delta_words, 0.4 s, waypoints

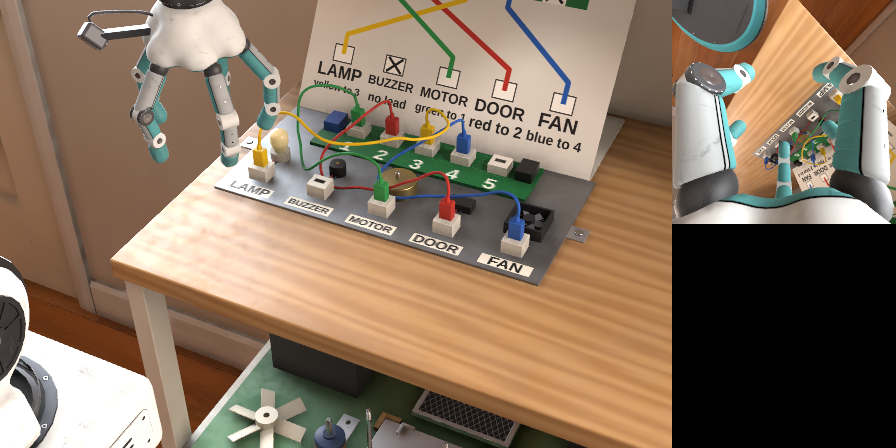R -162 584 915, 0 100 1, 71 -1 71, 106, tips 0 -62 147, 58 -19 147, 36 49 147, -36 49 147, -58 -19 147. Base. Camera 1583, -3 62 78, 100 4 0

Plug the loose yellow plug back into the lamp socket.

R right 5 near 15 tipnear 1 ccw 17 open 8t500496500i504499500m503503500r497503500l496498500 B500500500
